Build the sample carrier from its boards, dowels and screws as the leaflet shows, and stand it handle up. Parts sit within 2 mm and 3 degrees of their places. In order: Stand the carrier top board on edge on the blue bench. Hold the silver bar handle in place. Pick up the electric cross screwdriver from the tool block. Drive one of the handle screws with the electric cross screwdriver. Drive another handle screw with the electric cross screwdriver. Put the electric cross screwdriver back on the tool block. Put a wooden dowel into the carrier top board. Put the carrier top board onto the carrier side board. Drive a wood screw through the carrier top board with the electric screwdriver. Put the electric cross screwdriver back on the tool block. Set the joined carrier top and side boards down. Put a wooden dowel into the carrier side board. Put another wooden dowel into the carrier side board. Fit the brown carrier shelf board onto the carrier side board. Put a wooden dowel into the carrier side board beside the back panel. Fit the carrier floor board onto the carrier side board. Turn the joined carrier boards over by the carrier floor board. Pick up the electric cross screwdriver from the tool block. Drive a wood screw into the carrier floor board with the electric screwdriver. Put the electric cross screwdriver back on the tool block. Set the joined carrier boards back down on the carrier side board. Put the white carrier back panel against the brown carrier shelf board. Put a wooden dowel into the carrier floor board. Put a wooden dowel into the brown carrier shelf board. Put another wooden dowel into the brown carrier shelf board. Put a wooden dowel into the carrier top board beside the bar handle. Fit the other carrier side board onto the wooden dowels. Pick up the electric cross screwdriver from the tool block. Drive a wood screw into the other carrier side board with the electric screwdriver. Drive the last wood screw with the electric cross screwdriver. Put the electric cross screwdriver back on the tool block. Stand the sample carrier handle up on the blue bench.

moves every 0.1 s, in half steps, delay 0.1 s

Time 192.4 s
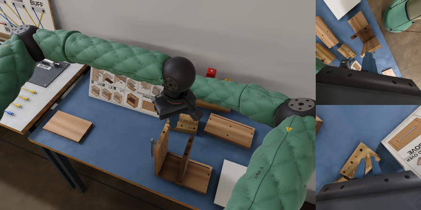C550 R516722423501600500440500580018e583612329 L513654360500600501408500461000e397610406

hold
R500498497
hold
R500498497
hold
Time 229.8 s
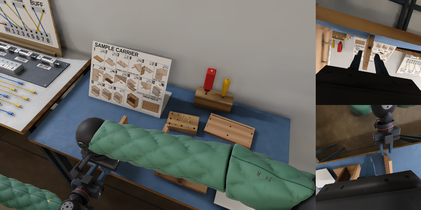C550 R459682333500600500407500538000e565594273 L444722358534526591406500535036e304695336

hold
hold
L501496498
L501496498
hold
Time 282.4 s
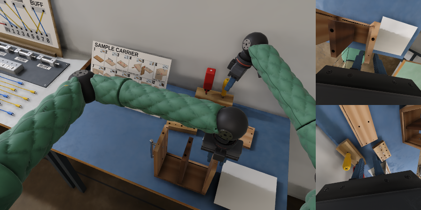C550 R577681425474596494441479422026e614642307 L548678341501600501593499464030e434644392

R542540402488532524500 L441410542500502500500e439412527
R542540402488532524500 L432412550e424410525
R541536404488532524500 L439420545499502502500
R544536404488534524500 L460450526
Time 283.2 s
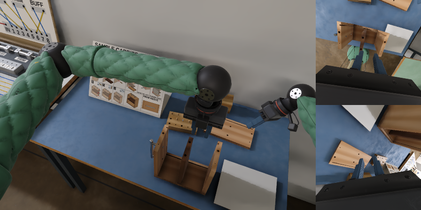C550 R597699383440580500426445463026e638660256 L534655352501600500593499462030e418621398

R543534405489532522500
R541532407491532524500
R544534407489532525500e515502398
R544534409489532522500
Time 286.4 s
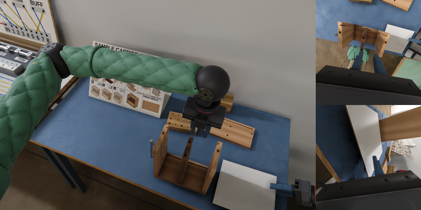C550 R611727337416542534461409516026e642660199 L533656352501600500593499462030e416621398

R493462499509500518500
R494460501507500516500e497512510
R494474501505500512500
hold
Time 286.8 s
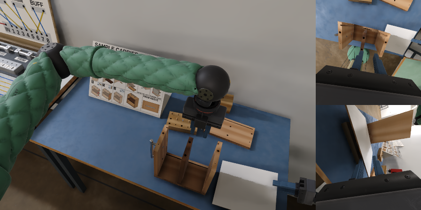C550 R611720337412532536470405512026e642661198 L533656352501600500593499462030e416621398

hold
R498496499500500500474
hold
hold
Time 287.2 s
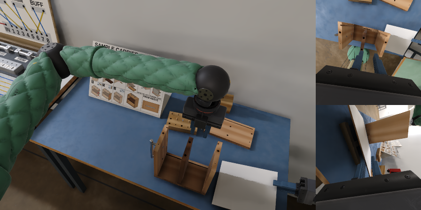C550 R611720337412530536472405511002e642661198 L533656352501600500593499462030e416621398

hold
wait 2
R497468497 L483490512504508495500
R497440497 L470484527505516494500
R498420499 L461480535506520492500
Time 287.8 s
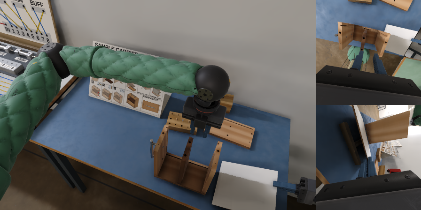C550 R611717337412531536471405511002e642658197 L531655354502600502591499459030e412620398

R498414499 L460480532506520492500
R503404497e511466499 L463480532508520491500
R505392494e513458497 L465480533508520491500
R508386494 L465482533506520492500
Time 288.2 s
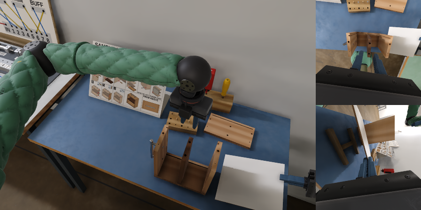C550 R611699336412531536471405512002e645648194 L524651361509599506584496446030e400619399

R505384494 L463482535506520492500
R500384497500502500500 L462480533508520491500
R496384499 L462480533506520490500
R487386503496504499500 L463480532505520491500
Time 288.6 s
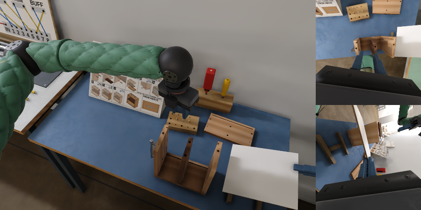C550 R612676336413532537471405512002e647638190 L517648369516598509575494434030e387619398

R479386506493506499500 L462482533506520492500
R471392510491510498500e506474508 L463480532508520491500
R463398513490512497500e507476511 L463482532508520491500
R452402517484516494500e506486518 L463480532506520492500
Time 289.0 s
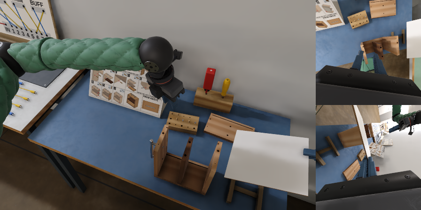C550 R609656337415535539470406518002e648632189 L510645375523597510565492425030e378619396

R444406524478522492500 L465480533506520492500
R436416527472530490500 L465480533508520491500
R433426527467536486500 L463482532508520491500
R433436527463540485500 L463480532506520492500e450498485
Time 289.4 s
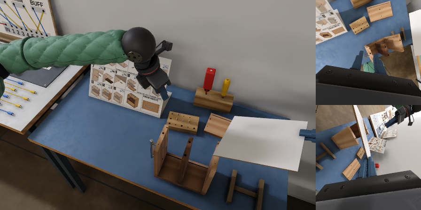C550 R596636343426549547468414540002e649627194 L502641383531595511551493415030e362620392

R433446527460542485500 L464480530506518492500
R433458527460544485500 L466482529506518492500
R429462529457546483500 L464482530508520491500
R423470530457544483500 L463480532508520491500
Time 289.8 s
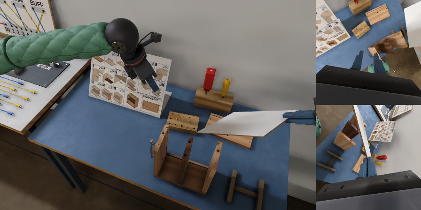C550 R583626349449571549476434571002e651627213 L496637389537592510539495408030e352619388

R419476529457544483500 L462480533506520492500
R414482528459544484500e482482675 L462480530505520491500
R412484528459546484500e472470677 L463480529506520490500
R410488527459546484500e458462678 L463480529508520491500
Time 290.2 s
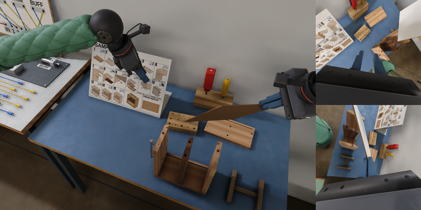C550 R567622355474589537496461592002e649623247 L488634396545589508525497403030e342620383

R407490527457546483500e448462678 L464480527508520491500
R407494527457544483500e433458674 L476486516
R411500525459542484500e431462651 L489494507501504498500
R431512518469534487500e448452603 Le509498505
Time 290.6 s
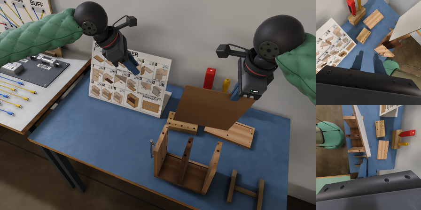C550 R548621362495599512524490597002e636613282 L482631401550586507514500401030e336620380

R461536506482520493500e473456545
R484526500493510499500e493470512
hold
hold
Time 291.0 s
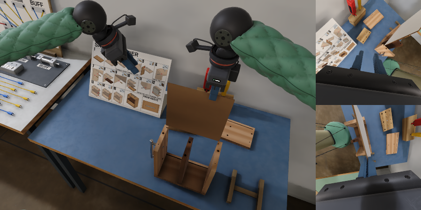C550 R540627364501600500537500593002e633606287 L482631402550587507514500401030e336620380

hold
hold
hold
R503498497 L503498497
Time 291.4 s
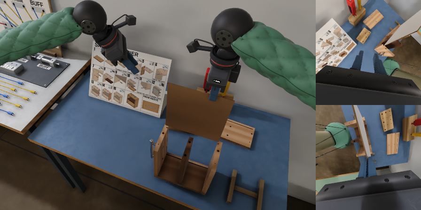C550 R540627364500600500537500593002e633606287 L482631401550587507514500401030e336621380

R504498495 L505498497
hold
hold
R501498496
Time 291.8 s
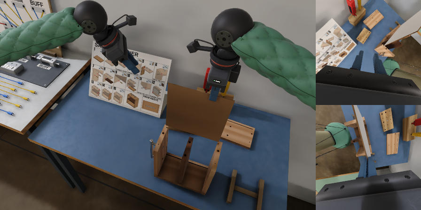C550 R540627364500600500536500593002e633606286 L483631402550587507514500401030e336621380

hold
R501482496500500503500e498482499
R500444497504500508500e506438484
R503430497507500514500e510422469
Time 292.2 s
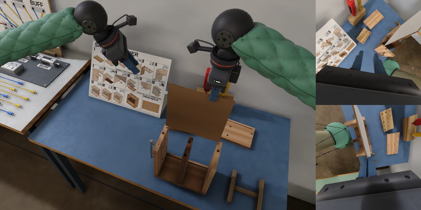C550 R540625364499600500536500593002e634601284 L483631402550587507514500401030e337621380

R501462496510500522500e518470463
R504516495509500523500e521530465
R506542499507500519500
R506546499504500511500
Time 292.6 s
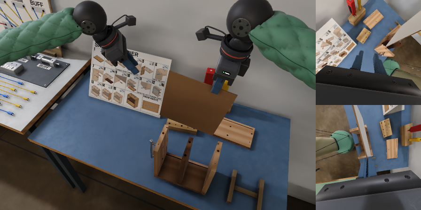C550 R540621364485599506536500593002e638599276 L483631401550586507514500401030e336621380

R501528498
hold
hold
hold
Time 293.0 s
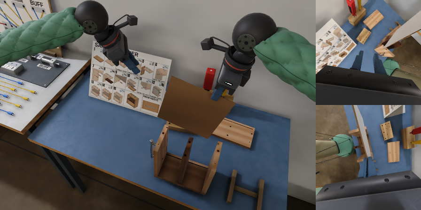C550 R541626364482598507536500593002e639602275 L483631402550587507514500401030e336621380

L501496496
hold
R501498496
hold
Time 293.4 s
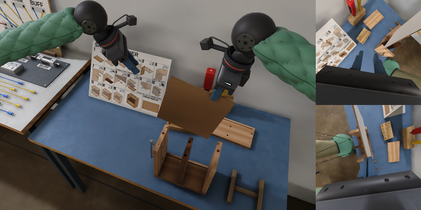C550 R541626364482598507536500593002e639602275 L483631402550587507514500401030e337621380

hold
hold
R504504495500500503500
R507514495502500504500
R509520495501500506500
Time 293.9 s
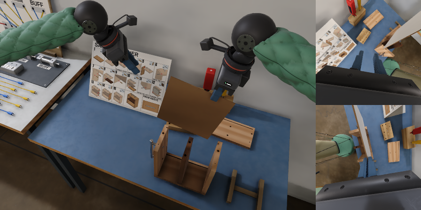C550 R541627363481598507536500593002e640603274 L483631402550587507514500401030e337621380

R508518496501500506500
R505516497502500504500
R503514497
R497506497
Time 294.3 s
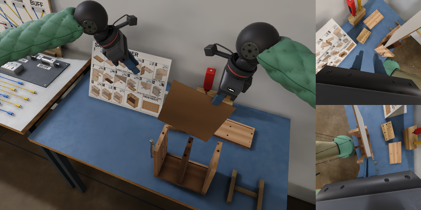C550 R542632363478597508536501593002e641606272 L483631402550587507514500401030e337621380

R493500499
R492496501500502500500
hold
R500496497500498500500
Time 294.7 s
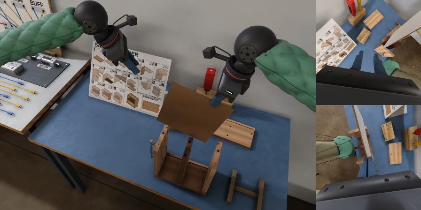C550 R541632364478597508537501593002e641606273 L483631402550587507514500401030e337621380

R499496494502496501500
R498496496502500501500
R498498499500506500500
R496498502500504500500
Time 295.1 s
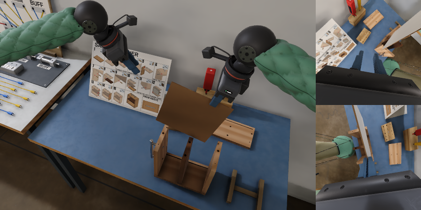C550 R541632364478597508537500593002e641606273 L483631402550587507514500401030e337621380

R494496501500498500500
hold
hold
hold
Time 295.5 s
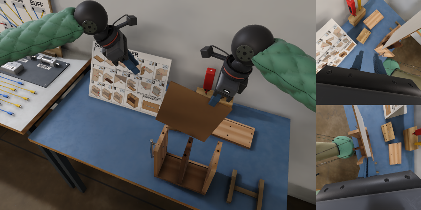C550 R540632364479597508536500593002e640606274 L483631402550587507514500401030e337621380

R498488496
R498480496
R500482497
hold
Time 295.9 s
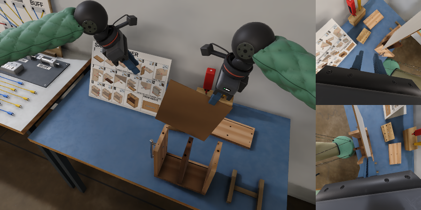C550 R540630364479597508536500593002e640605274 L483631402550587507514500401030e337621380

hold
hold
R500492497496500486500
R500488497489500473500
R498484499487500466500e466450560
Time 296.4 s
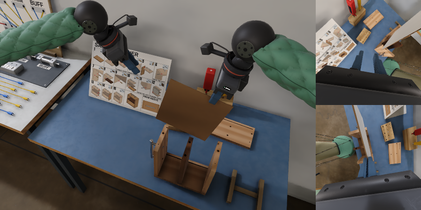C550 R540630364485599506536500593002e638602279 L483631401550587507514500401030e336621380

R498486499488502467500e466438550
R500494497494502479500e476448529
R501506496498500493500e488476511
R500504497e494492508
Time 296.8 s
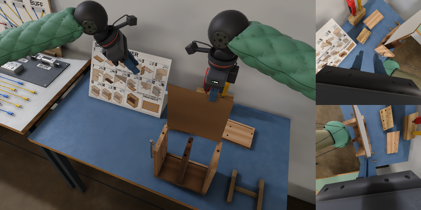C550 R540629364504600499537500593002e633591284 L483631402550586507514500401030e337621380

R497500497e493500512
R494498498500498500500e492506516
hold
R497498500500502500500
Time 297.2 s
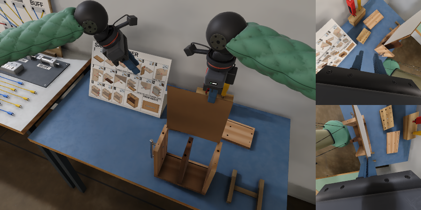C550 R539629364504600499536500593002e633590284 L483631402550587507514500401030e337621380

R499498502500504500500
R500498497500500500500
R498498493501496498500
R497498495
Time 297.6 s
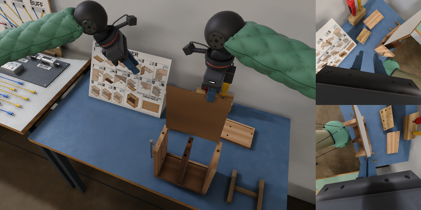C550 R539629365503600499537500593002e633591285 L483631402550587507514500401030e336621380

R496498499498500499500
hold
hold
R500500497
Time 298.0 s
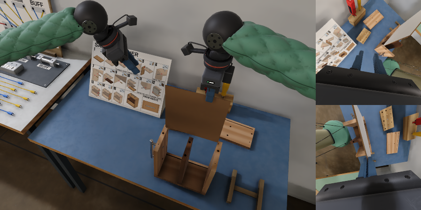C550 R538629365504600499537500593002e632590286 L483631402550587507514500401030e337621380

hold
R501498496
R503490497
R503482497
R500482497
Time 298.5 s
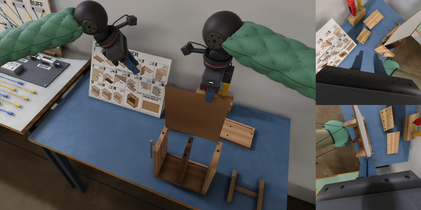C550 R538628365504600498537500593002e632590286 L483631402550587507514500401030e337621380

hold
hold
hold
hold
hold
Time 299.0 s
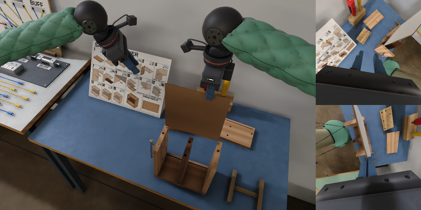C550 R538627365504600498537500593002e632589286 L483631402550587507514500401030e337621380

R503496497
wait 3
R513504490
R523508485500498500500
R519512487
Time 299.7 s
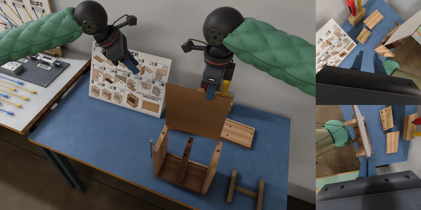C550 R539627365504600498537500593002e632590285 L483631402550587507514500401030e337621380

R505512494
R497508500
R493500502
R494496501500502500500
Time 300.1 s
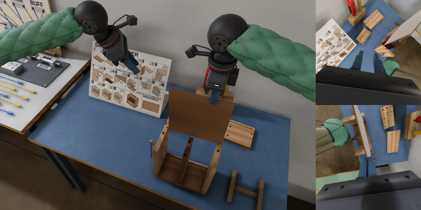C550 R541630364504600498536500593002e633591284 L483631402550587507514500401030e336621380

hold
R498496496500500500500
R498496493500496500500
R500498497500498500500
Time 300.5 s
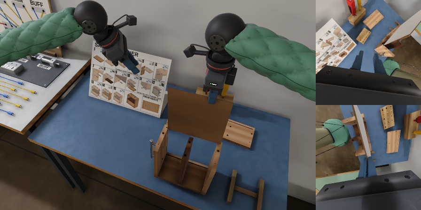C550 R540630364505600498536500593002e633591284 L483631402550587507514500401030e337621380

R500498500500504500500
R497496500
R494496498500498500500
hold
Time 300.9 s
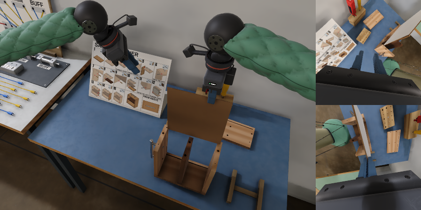C550 R540630364505600497537501593002e633591285 L483631402550587507514500401030e337621380

hold
hold
hold
R504498495
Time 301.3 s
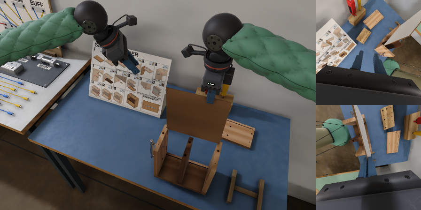C550 R539630364505600498536500593002e632591285 L483631402550587507514500401030e337621380

R504498498502498501500
R504498498
R501498496
R501498493499504502500
